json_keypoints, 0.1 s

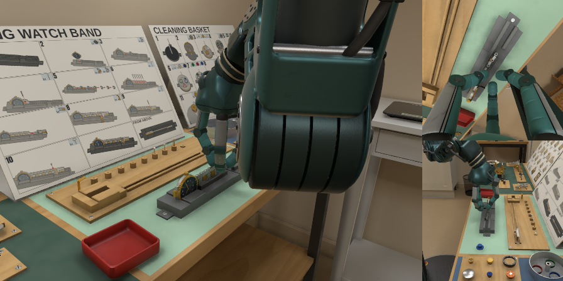R 212 -323 57, 1 -1 -100, -94 35 -1, 15, tips 0 -17 154, 13 8 152, -13 8 153. Base. Camera 88 206 295, 25 -90 -35, -96 -28 3
{"arm": {"points": [211.5, -322.4, 177.3, 228.9, -329.5, 57.5, 196.1, -317.3, 57.2], "thumb": [0.0, -16.6, 153.6], "index": [13.4, 7.7, 152.5], "middle": [-13.2, 7.6, 152.8]}, "base": [0.0, 0.0, 0.000]}

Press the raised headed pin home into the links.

{"arm": {"points": [214.7, -342.0, 183.3, 240.1, -347.4, 63.3, 189.9, -336.8, 63.2], "thumb": [0.0, -34.6, 157.6], "index": [16.4, 9.7, 152.5], "middle": [-16.2, 9.6, 152.8]}, "base": [0.1, 0.0, 0.000]}
